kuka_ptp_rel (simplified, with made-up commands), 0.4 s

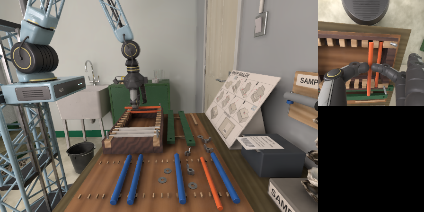R joints 14 25 12 135 -3 20 -85, 506 -2 96, 0 7 -100, 7 99 7, 4, tips 0 -17 158, 30 109 170, 0 11 161, -30 101 173. Torso joints 566. Camera 595 -820 322, 3 96 -27, 100 -4 -5

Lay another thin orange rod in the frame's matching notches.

PTP_REL {A1 -0.77, A2 2.65, A3 -0.88, A4 0.12, A5 -0.85, A6 -2.82, A7 0.61}
GRIP(0.0)
